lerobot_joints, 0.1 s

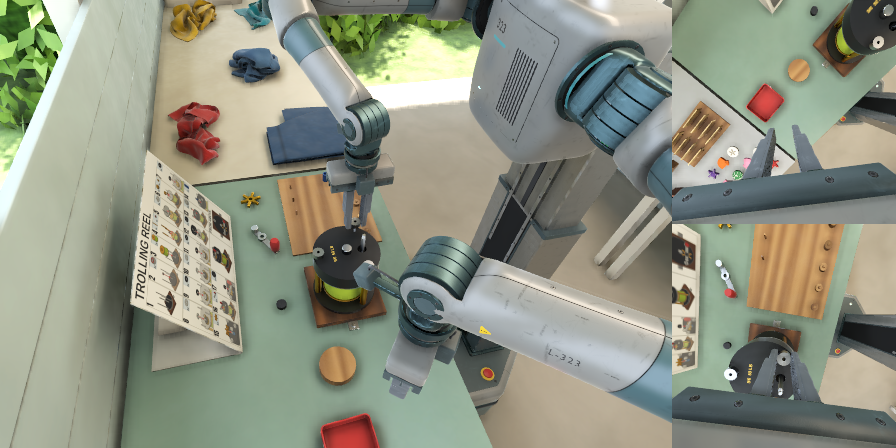R joints 94 7 -111 118 -97 70 -160, 418 44 190, 0 0 -100, -100 -2 0, 24. L joints 109 76 -117 124 89 -81 8, 453 431 265, 0 0 -100, -63 -77 0, 31. Torso joints 864. Base. Camera 626 639 874, -18 -65 -74, -97 23 3
{"right_j1.pos": 93.7, "right_j2.pos": 7.2, "right_j3.pos": -111.2, "right_j4.pos": 118.4, "right_j5.pos": -97.3, "right_j6.pos": 70.2, "right_j7.pos": -159.6, "right_grip.pos": 18, "left_j1.pos": 109.0, "left_j2.pos": 76.2, "left_j3.pos": -116.9, "left_j4.pos": 124.2, "left_j5.pos": 88.8, "left_j6.pos": -80.6, "left_j7.pos": 7.6, "left_grip.pos": 24, "t1.pos": 864.0, "forward.pos": 0.0, "left.pos": 0.0, "turn_left.pos": 0.0}

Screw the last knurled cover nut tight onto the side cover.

{"right_j1.pos": 93.4, "right_j2.pos": 7.2, "right_j3.pos": -111.5, "right_j4.pos": 118.3, "right_j5.pos": -97.7, "right_j6.pos": 70.1, "right_j7.pos": -159.5, "right_grip.pos": 0, "left_j1.pos": 109.0, "left_j2.pos": 76.2, "left_j3.pos": -116.9, "left_j4.pos": 124.2, "left_j5.pos": 88.8, "left_j6.pos": -80.6, "left_j7.pos": 7.6, "left_grip.pos": 24, "t1.pos": 864.0, "forward.pos": 0.0, "left.pos": 0.0, "turn_left.pos": 0.0}
